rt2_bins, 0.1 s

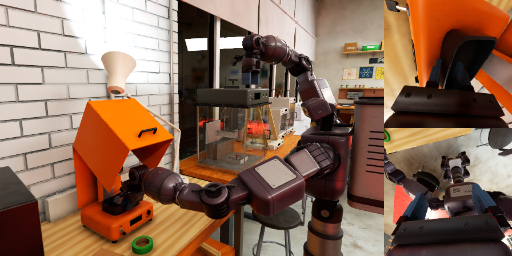R 382 74 642, 0 0 -100, 0 -100 0, 94. L 748 522 119, 48 1 -88, 88 2 48, 28. Camera -58 1181 632, 56 -81 -17, -82 -57 0

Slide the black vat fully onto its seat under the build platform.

0 128 128 128 128 128 128 0 129 128 128 128 127 128 179
